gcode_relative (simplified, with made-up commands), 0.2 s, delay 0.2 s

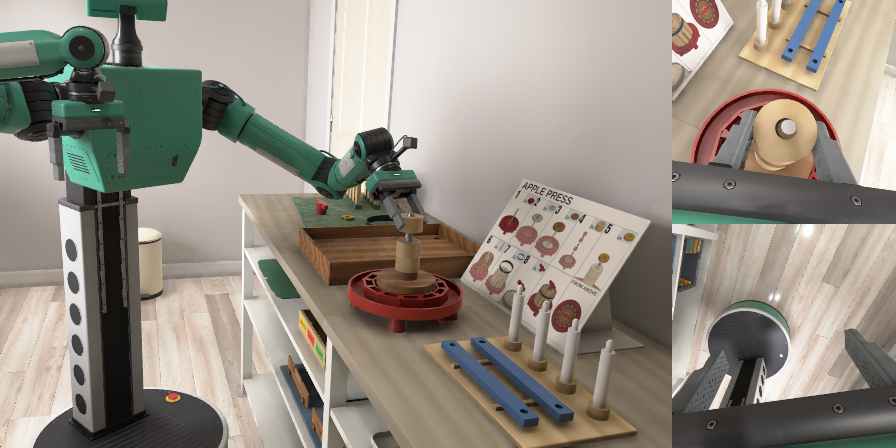R 463 -329 321, 0 0 -100, 0 -100 0, 110. L 797 204 205, 70 -22 -68, -29 -96 1, 50. Base. Camera 1496 -883 530, -62 74 -26, 76 65 5

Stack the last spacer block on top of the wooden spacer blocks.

T2 G91 G1 X0.6 Y-0.5 Z-5.9 A0.0 B0.0 C0.0 S40.8
